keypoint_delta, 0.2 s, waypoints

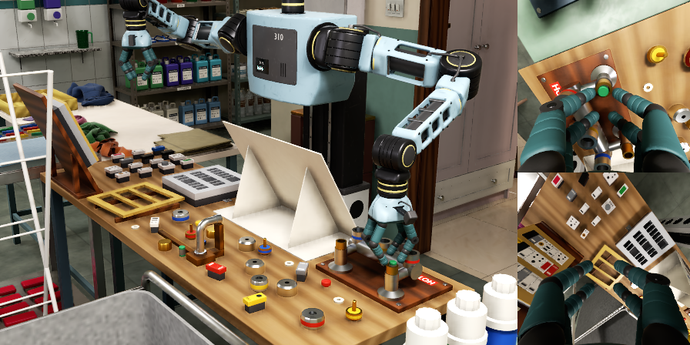R -362 329 1990, 0 100 0, 99 0 -16, 27, tips 19 -22 131, 19 22 131, -19 22 131, -19 -22 131. L 266 588 1264, 0 100 0, -96 0 -28, 22, tips 19 19 131, 19 -19 131, -19 -14 129, -19 14 129. Base. Camera 684, 0 31 95, 100 1 0

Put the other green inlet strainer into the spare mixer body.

R499500500505500500497500501t500500500i500500500m500500500r500500500 L501482501494500498503501499t500500500i500500500m500495501r500505501 B500500500
